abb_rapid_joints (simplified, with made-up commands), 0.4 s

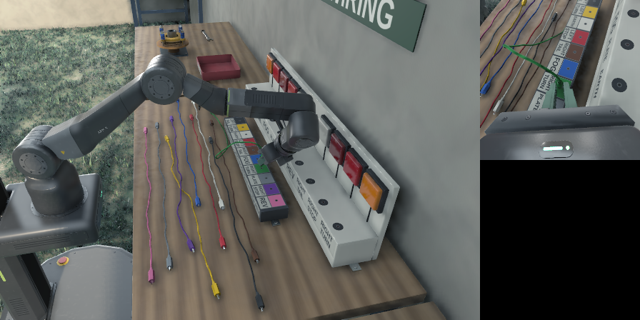R joints 13 66 29 32 109 -124, 694 -92 858, -27 58 -77, 91 42 0, 14. Torso joints 343. Base. Camera 407 -982 1520, 19 79 -58, 97 -23 0
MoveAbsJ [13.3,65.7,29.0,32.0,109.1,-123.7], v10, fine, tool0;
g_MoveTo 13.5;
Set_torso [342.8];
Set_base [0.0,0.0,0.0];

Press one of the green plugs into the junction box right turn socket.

MoveAbsJ [13.2,66.4,28.9,32.0,108.6,-124.0], v30, fine, tool0;
g_MoveTo 0.1;
